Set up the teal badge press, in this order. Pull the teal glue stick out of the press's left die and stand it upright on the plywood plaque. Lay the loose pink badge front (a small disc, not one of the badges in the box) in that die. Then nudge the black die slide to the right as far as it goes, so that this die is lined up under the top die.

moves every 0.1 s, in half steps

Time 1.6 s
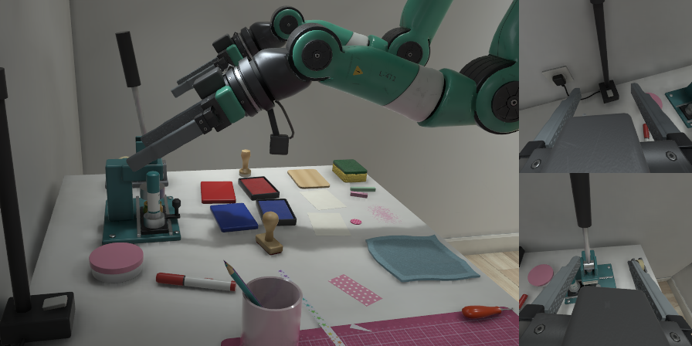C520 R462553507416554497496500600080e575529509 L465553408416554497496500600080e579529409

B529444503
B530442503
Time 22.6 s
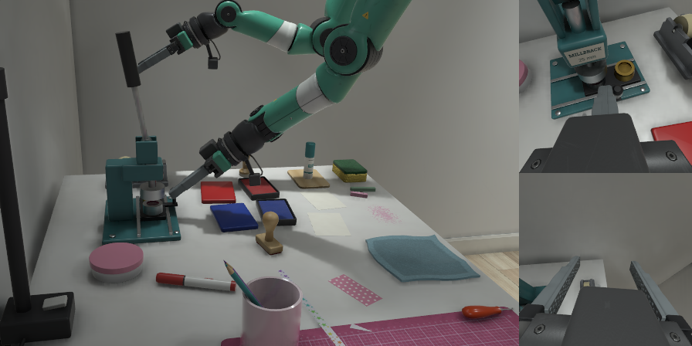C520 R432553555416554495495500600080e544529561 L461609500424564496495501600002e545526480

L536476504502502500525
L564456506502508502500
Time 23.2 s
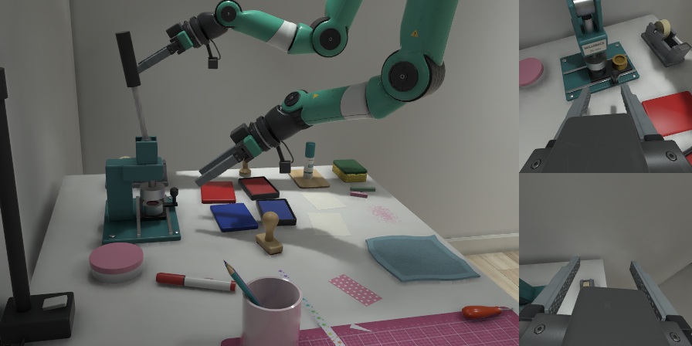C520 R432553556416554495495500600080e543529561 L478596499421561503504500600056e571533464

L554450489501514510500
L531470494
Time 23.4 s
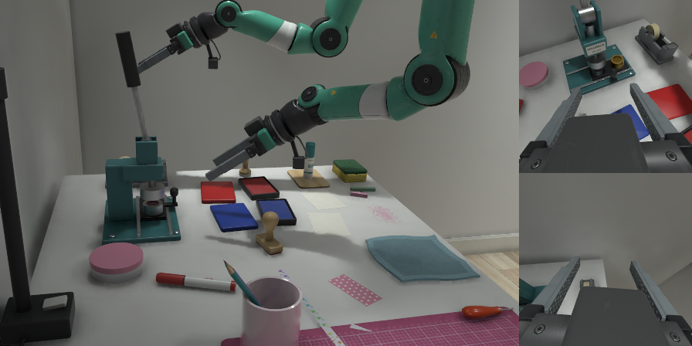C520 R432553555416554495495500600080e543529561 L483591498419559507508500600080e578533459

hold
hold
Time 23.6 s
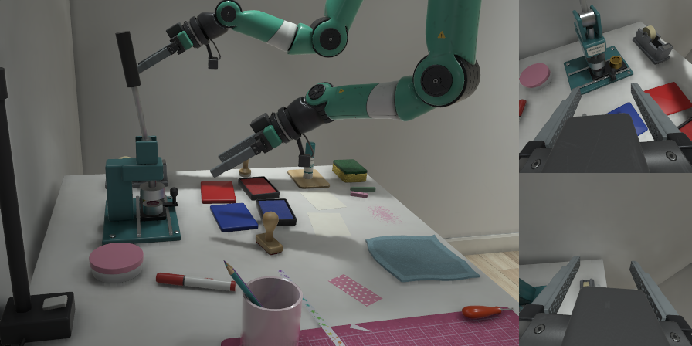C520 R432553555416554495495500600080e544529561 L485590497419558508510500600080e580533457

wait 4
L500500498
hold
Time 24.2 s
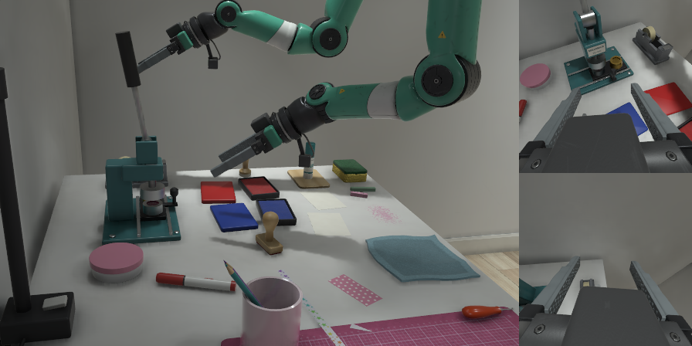C520 R432553555416554496495500600080e544529561 L485590497419558508510500600080e580533457

hold
hold
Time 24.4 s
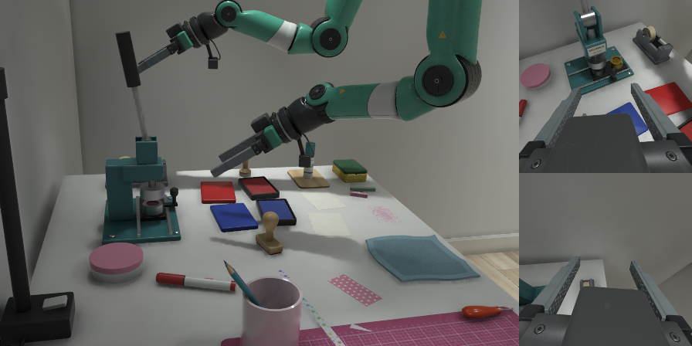C520 R432553555416554496495500600080e544529561 L485590497419557508510500600080e580533457

hold
hold
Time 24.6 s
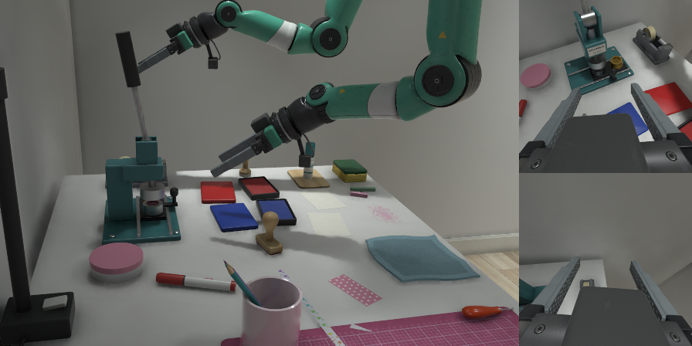C520 R432553555416554496495500600080e544529561 L485590497419557508510500600080e580533457

hold
hold
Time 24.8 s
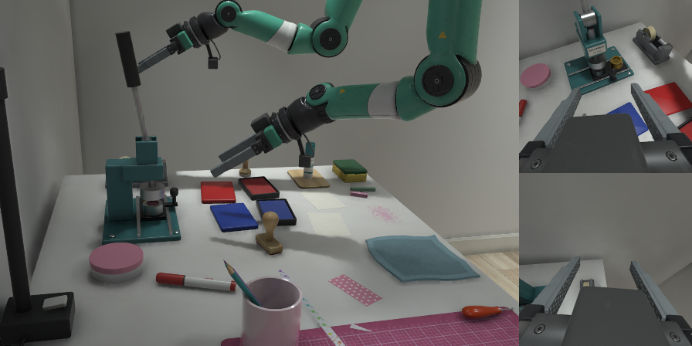C520 R432553555416554496495500600080e544529561 L485590497419557508510500600080e580533457

hold
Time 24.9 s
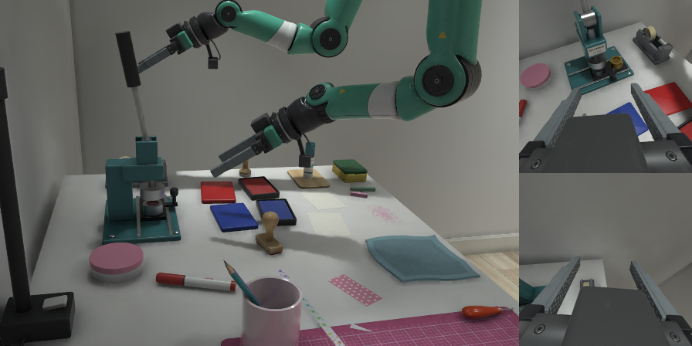C520 R432553555416554496495500600080e544529561 L485590497419557508510500600080e580533457

hold
hold
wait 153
done
